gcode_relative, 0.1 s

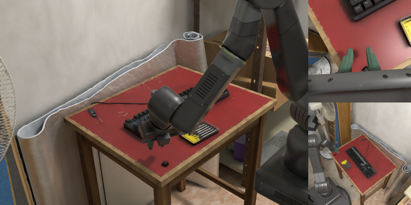R 413 296 51, 43 -22 -88, -45 -89 0, 27. Base. Camera -246 918 710, 63 -60 -49, -71 -71 -5

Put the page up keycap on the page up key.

G91 G1 X-8.4 Y1.9 Z-2.0 A-0.2 B-0.1 C7.3 S27.0
